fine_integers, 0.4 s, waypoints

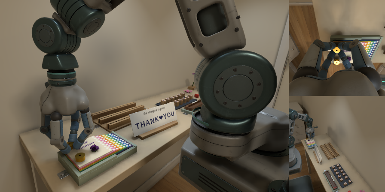R 358 383 860, 0 0 -100, -61 -79 0, 17, tips 0 -18 157, 17 0 157, 0 18 157, -18 0 157. Base. Camera -45 471 1106, 74 -61 -29, -63 -77 4
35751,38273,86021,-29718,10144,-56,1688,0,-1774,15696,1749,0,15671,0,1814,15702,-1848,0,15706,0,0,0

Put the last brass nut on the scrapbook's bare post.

35793,38280,86088,-30947,5309,-58,3464,0,-2722,15725,2683,0,15704,0,2842,15746,-2810,0,15740,-2,0,-3
